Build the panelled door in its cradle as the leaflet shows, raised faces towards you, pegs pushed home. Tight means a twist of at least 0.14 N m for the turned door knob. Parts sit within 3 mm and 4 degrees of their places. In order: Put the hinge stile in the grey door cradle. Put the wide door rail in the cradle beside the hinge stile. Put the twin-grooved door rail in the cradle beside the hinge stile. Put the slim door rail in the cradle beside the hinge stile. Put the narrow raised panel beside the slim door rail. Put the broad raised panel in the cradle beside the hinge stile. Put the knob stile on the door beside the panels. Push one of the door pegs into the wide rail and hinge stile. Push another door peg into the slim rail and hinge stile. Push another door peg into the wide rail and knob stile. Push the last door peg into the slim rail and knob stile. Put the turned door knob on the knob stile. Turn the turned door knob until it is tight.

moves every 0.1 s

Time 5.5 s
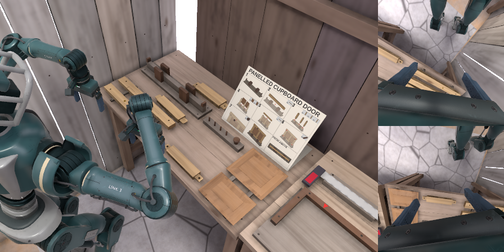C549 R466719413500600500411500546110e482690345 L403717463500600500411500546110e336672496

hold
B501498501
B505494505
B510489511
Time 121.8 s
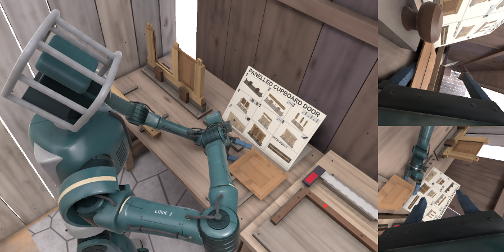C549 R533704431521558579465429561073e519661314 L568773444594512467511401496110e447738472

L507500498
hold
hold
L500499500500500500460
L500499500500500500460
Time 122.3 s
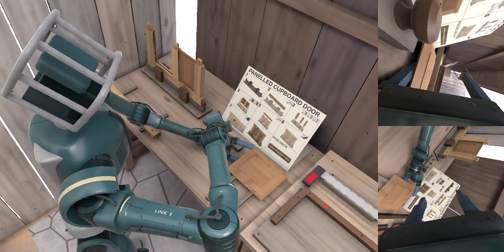C549 R533704431521558579465429561073e519661314 L569773444594512467511401496104e449738471

L500500500500500500460
L500500499500500500460
L500500499500500500460
L500499500500500500460
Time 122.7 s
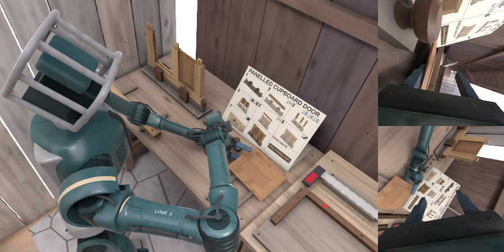C549 R533704431521558579465429561073e519661314 L569773444594512467512401496068e449738471

L500499500500500500460
L500500500500500500460
L500500500500500500460
L500500500500500500460
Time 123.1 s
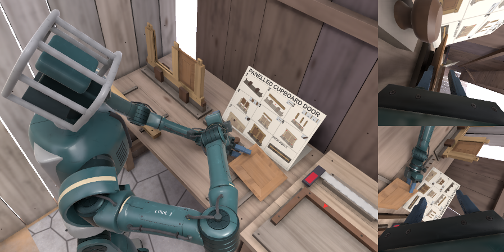C549 R533704431521558579465429561073e519661314 L569773444594512467512401496032e449738471

L500499500500500500463
hold
hold
hold
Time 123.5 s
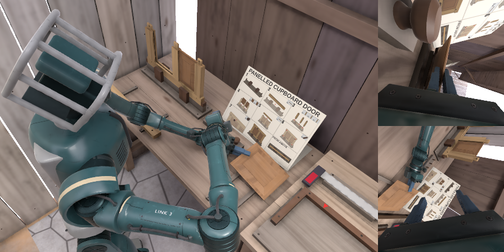C549 R533704431521558579465429561073e519661314 L569773444594512467512401496010e449738471

hold
L500499500
hold
L501500500500500500500
L501501500500500502500
L502501499500500502500
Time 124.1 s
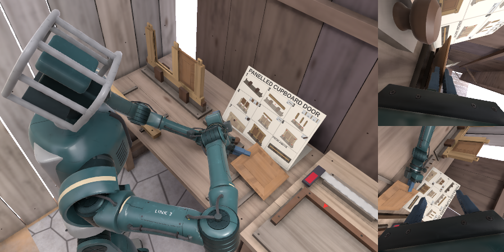C549 R533704431521558579465429561073e519661314 L569774444593514467514401495010e449737472

L502501499500500502500
L502501499500500502500
L501500500501500502500
L501501499501500503500
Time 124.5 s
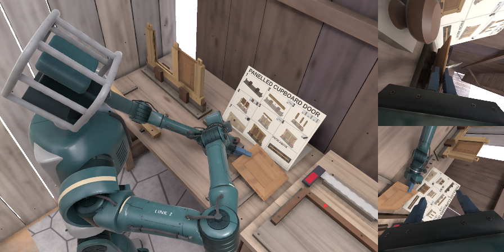C549 R533704431521558579465429561073e519661314 L570774443593518467517402494010e450736472

hold
L501502500500500503500
L501502500500500503500
L502501500501500503500
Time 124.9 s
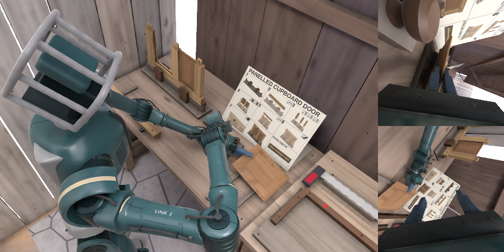C549 R533704431521558579465429561073e519661314 L570775443592522467521402493010e451734474

L502502499501499503500
L502502499501499504500
hold
L500501500500500502500
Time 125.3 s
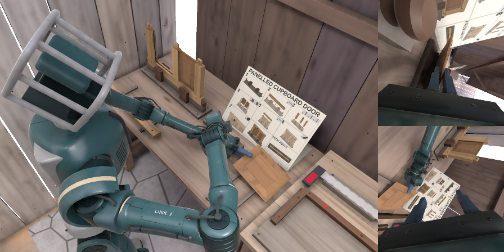C549 R533704431521558579465429561073e519661314 L571775443591526469524403492010e453733475

hold
hold
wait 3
L500502499
hold
